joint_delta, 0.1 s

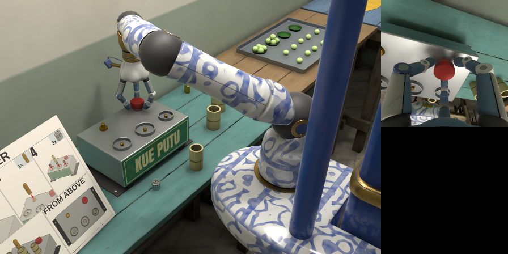R joints -45 60 -75 90 60 77 68, 566 23 877, 0 1 -100, -26 -96 -1, 45, tips 0 -31 146, 26 15 146, -27 15 146. Torso joints 466. Base. Camera -276 788 1573, 52 -63 -57, -77 -63 0

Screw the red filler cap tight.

R510472536498463475254501t500499500i500501500m500501500 B500500500
